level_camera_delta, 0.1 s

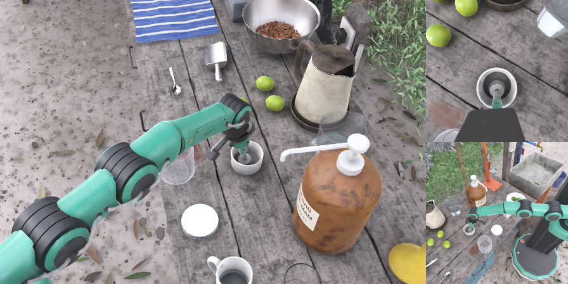R 90 1023 739, 16 97 19, 75 0 -66, 40. Camera 1039, 0 79 62, 100 0 0

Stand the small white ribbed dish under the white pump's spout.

R500513501
